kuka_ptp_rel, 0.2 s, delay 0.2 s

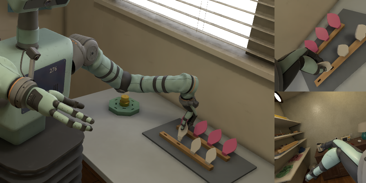R joints -2 107 37 136 70 -59 155, 442 -253 534, 67 64 -38, 73 -66 17, 81, tips 13 -10 103, 18 89 104, 3 90 105. L joints 9 48 14 97 84 -131 114, 382 504 98, -13 -41 -90, -29 -86 43, 3, tips 13 -31 105, 18 -46 105, 3 -46 105. Torso joints 284. Base. Camera 852 -786 937, -43 78 -46, 85 52 9

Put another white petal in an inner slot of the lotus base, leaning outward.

L: PTP_REL {A1 0.21, A2 0.23, A3 -0.12, A4 -0.04, A5 0.37, A6 -0.22, A7 0.31}
L: GRIP(0.0)
